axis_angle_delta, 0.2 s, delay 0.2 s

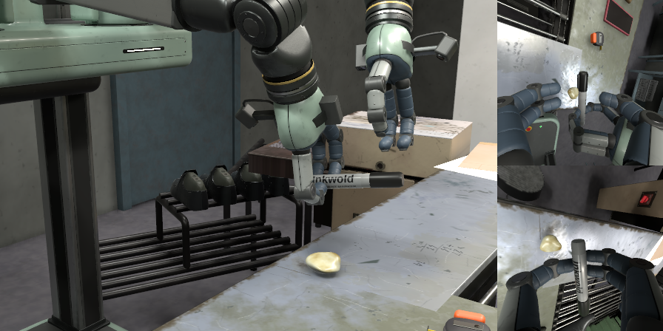R 688 -40 100, 3 45 -89, -28 86 42, 10, tips 0 -14 128, 12 13 130, -12 13 130. L 751 1 162, 25 -43 -87, 13 -87 47, 51, tips 0 35 132, 12 -34 133, -12 -34 133. Camera 1060 -667 327, -60 76 -26, 78 62 0

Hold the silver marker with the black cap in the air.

right position: -0.1 0.9 0.3; rotation: 0.95 -0.23 0.22 2.6; gripper: 0.0; thumb: 0.0 1.8 -1.1; index: 0.0 -1.7 -1.0; middle: 0.0 -1.7 -0.9
left position: 0.1 -0.3 -0.6; rotation: -0.91 -0.15 0.38 0.1; gripper: 5.1; thumb: 0.0 0.0 0.0; index: 0.0 0.0 0.0; middle: 0.0 0.0 0.0
